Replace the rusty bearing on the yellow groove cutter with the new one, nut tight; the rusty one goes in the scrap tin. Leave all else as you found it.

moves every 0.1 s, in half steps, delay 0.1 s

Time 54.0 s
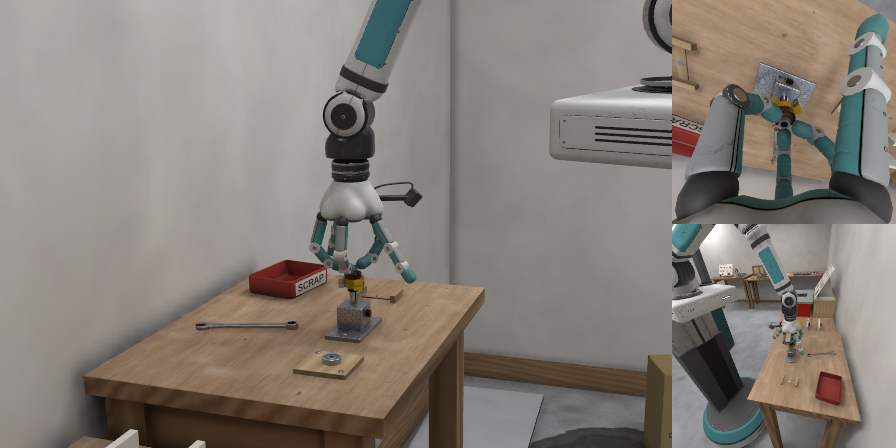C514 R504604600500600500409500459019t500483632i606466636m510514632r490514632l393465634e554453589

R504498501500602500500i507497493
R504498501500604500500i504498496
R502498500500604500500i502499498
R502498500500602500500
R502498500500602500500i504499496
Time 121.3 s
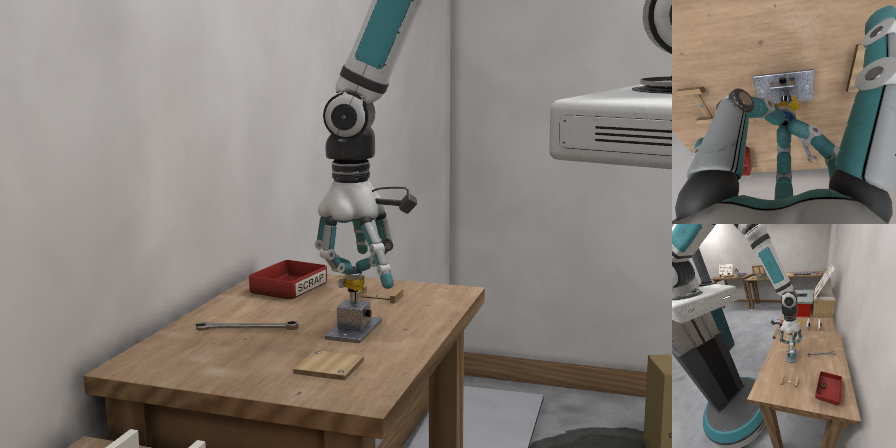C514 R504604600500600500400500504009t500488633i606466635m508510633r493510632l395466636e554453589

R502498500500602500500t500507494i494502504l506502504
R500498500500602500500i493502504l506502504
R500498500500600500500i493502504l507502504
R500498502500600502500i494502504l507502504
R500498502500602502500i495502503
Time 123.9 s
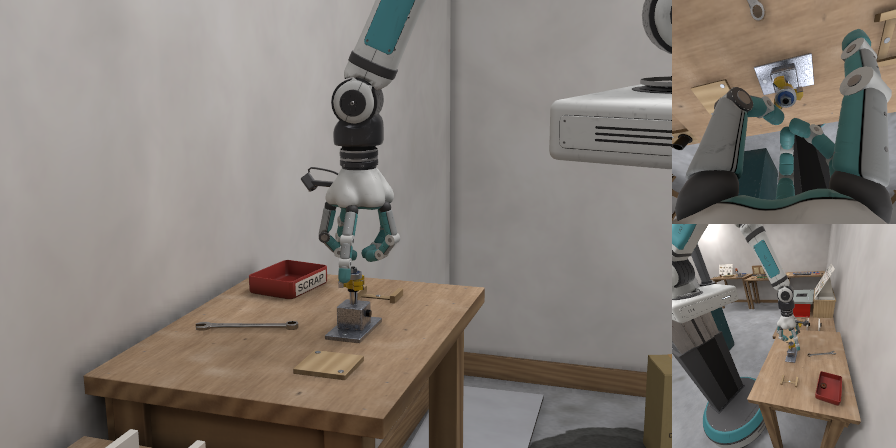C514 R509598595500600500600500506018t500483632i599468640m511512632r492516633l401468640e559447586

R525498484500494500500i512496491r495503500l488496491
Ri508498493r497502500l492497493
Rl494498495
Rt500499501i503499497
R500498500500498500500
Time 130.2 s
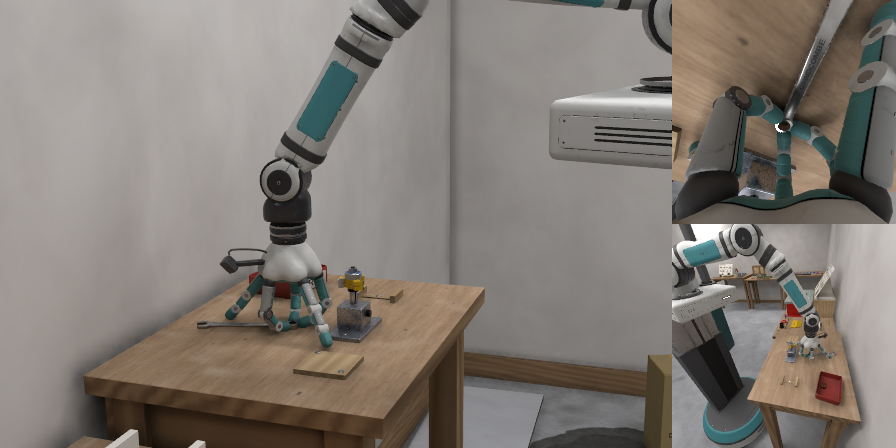C514 R479629605500600500566500575015t500485632i610465632m509513632r490513632l388463630e540485591

R502450501500492502500
R504438501500480502500
R507420504500468500500
R511406512500458500500
R520400522500448502500
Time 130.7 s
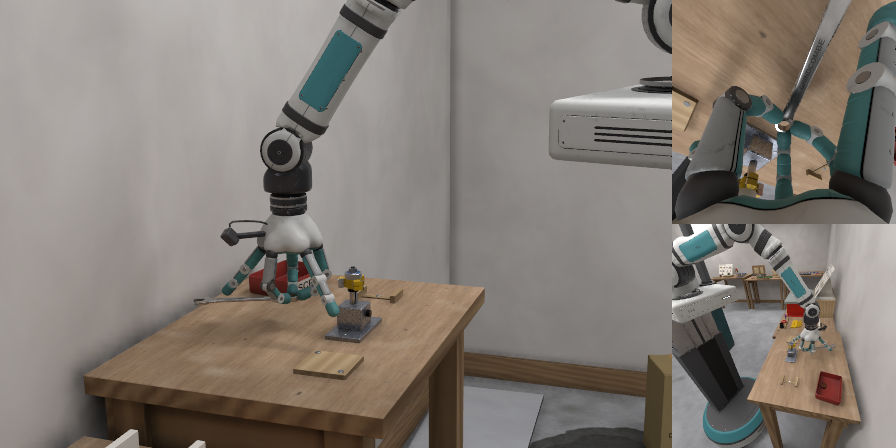C514 R479612605500600500551500586015t500485632i609465633m509513632r490513632l389463631e545469591

R530406532499440502500
R545430549498430500500
R557458566500426500500
R565486575500434500500
R568504578498446500500
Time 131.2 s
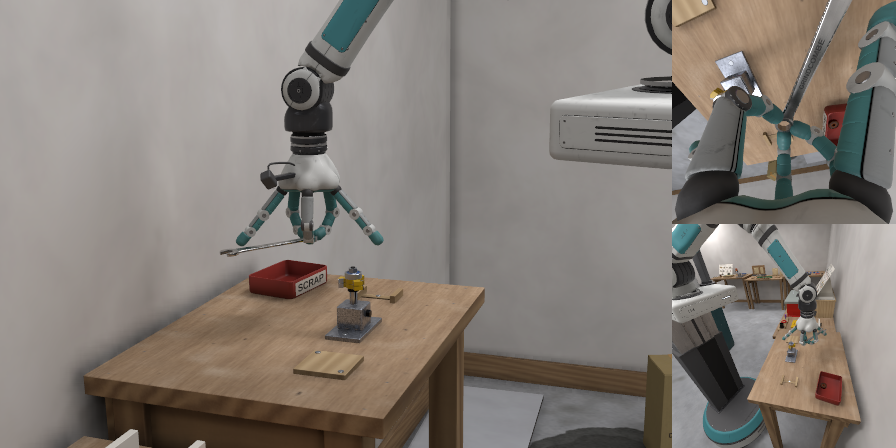C514 R489594616498600499498501600015t500485632i609465633m509513632r490513632l389463631e554455596

R568510578498454500500
R568512578500458500500
R565516575500458500500
R559520566500460500500
R544522547500462500500
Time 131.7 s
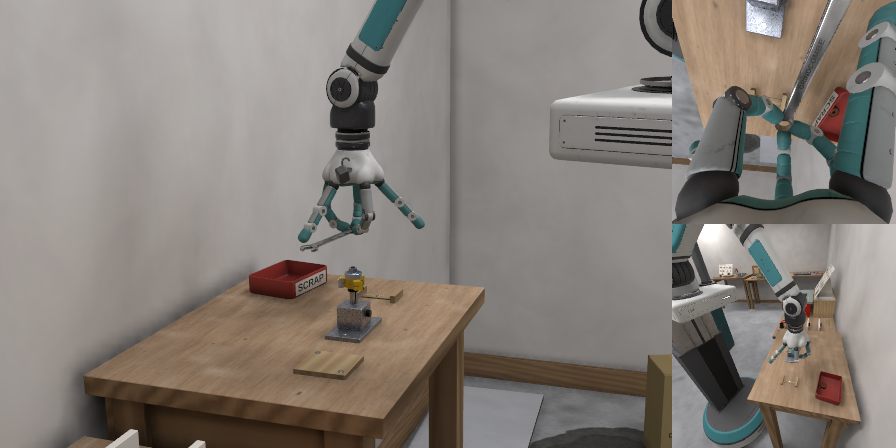C514 R508598640499600497450502587015t500485632i609465633m509513632r490513632l389463631e562454611

R525520527500466500500
R511512512500480500500
hold
hold
hold
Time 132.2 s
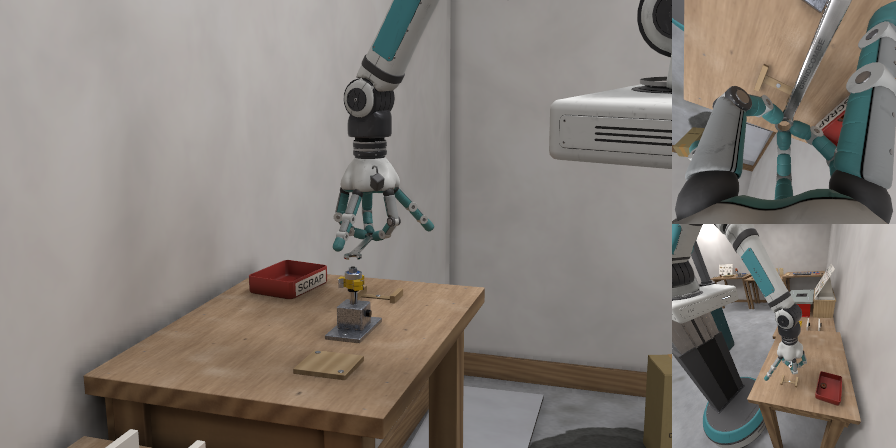C514 R513602645500600497434502575015t500485632i609465633m509513632r490513632l389463631e563456614

R503500489
R503502479
R504506481
R503510489
R502512493
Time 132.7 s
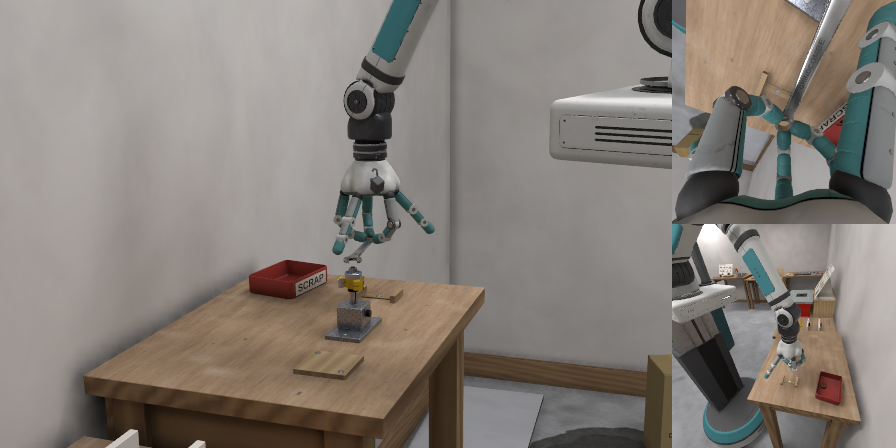C514 R513603641500600497434502575015t500485632i609465633m509513632r490513632l389463631e561457612

R502510493
R503504489
R503498485
R503496485
R503498487
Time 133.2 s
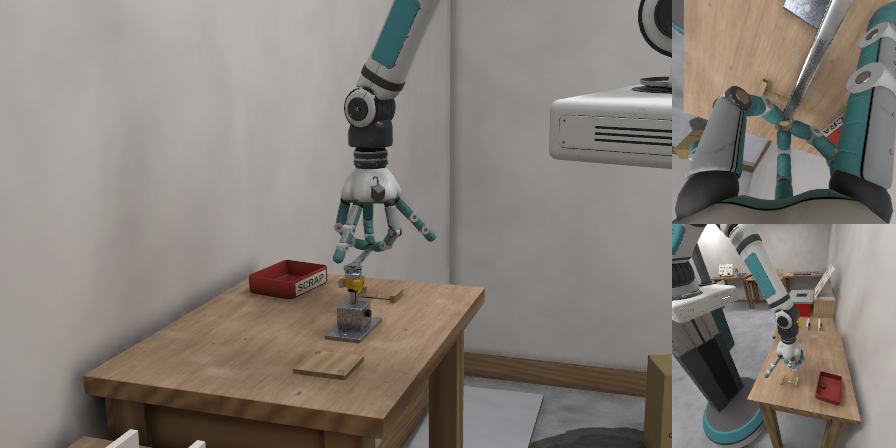C514 R513605639500600497434502575015t500485632i609465633m509513632r490513632l389463631e561457611

R504498491
R503498497
hold
hold
R514498499500508500500
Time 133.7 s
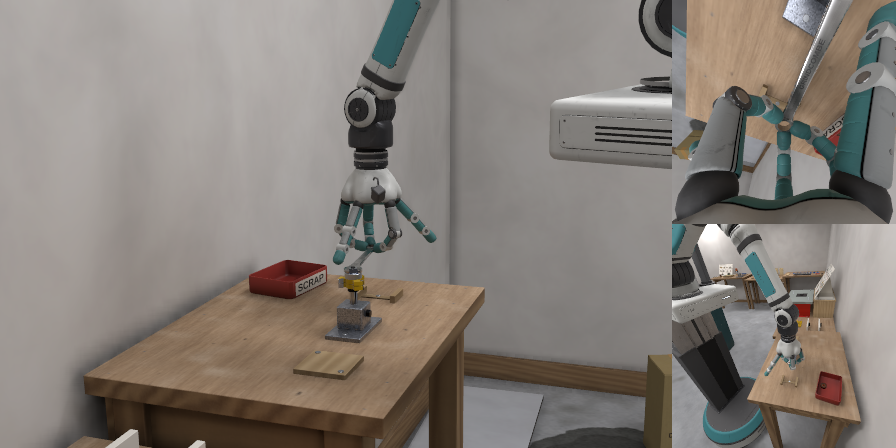C514 R513605637500600497434502575015t500485632i609465633m509513632r490513632l389463631e560457610

R525498494500518500500
R529496491500522502500
R531498491498520500500
R530498489498520500500
R528498489500522500500
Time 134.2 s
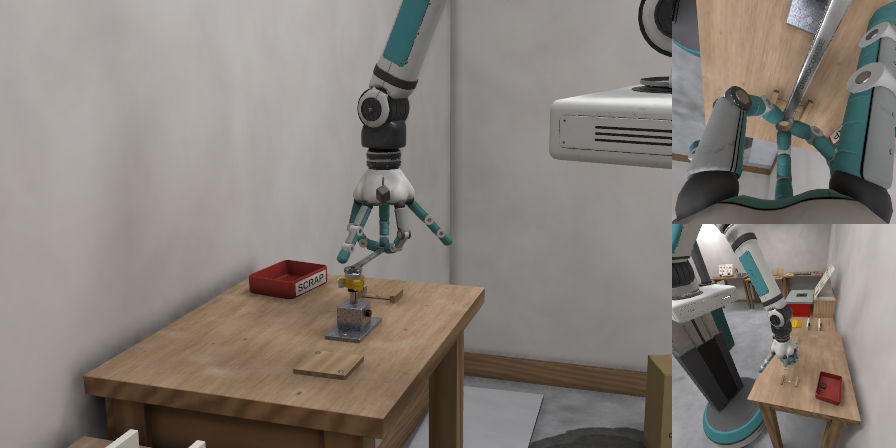C514 R520605635499600497449502586015t500485632i609465633m509513632r490513632l389463631e563453610

R530498487500522500500
R531498484500520500500
R529498483500520500500
R529500483500520500500
R527500483498518500500
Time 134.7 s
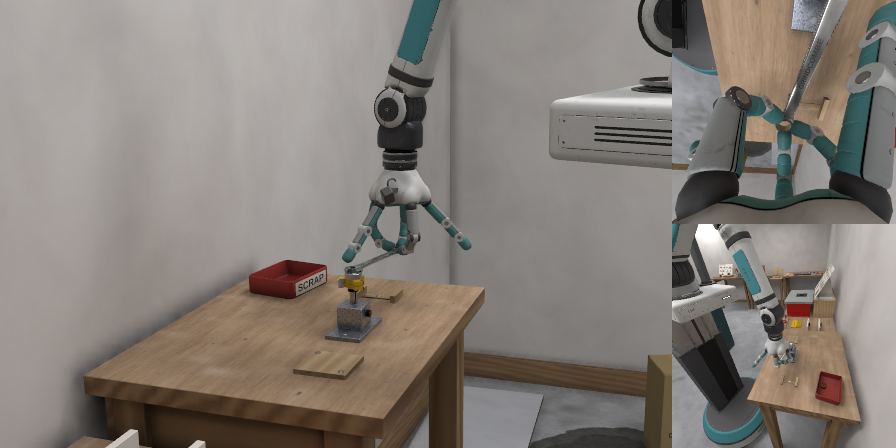C514 R525605632498600498466501594016t500485632i609465633m509513632r491514632l389463631e564451609

R523498484498516499500
R521498485500514498500
R519498485500510500500
R519500485498510500500
R518500488498510500500
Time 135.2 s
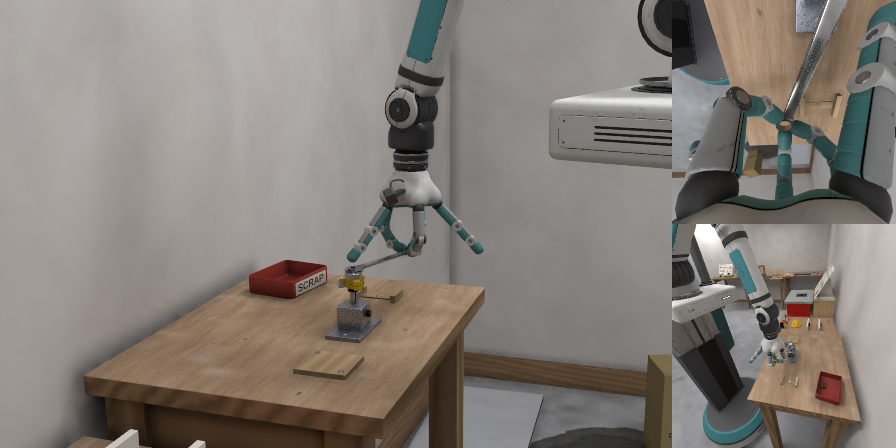C514 R530605628498600498480501598016t500486632i609465633m509513632r491514632l389463631e566449608

R512498491
hold
R507500494500500498500
hold
R507498496
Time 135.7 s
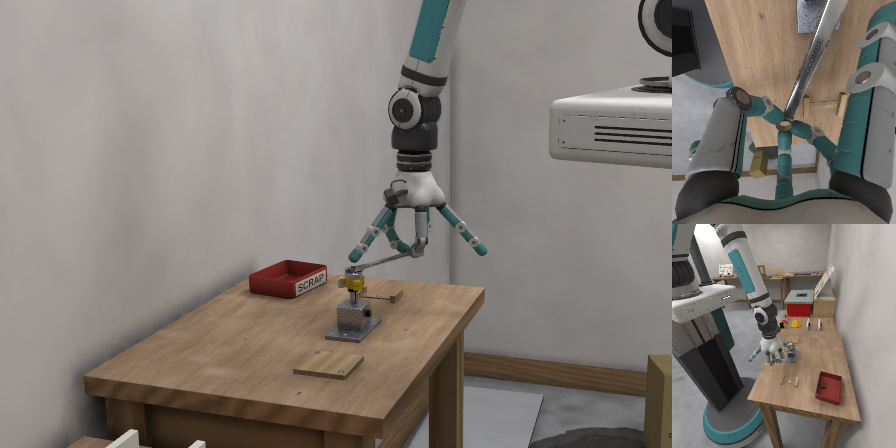C514 R530605628498600498483501598016t500486632i609465633m509513632r491514633l389463631e566449608

R507498496
R509498494498502500500
R512500491498504500500
R512500491500504500500
R512498491500504500500
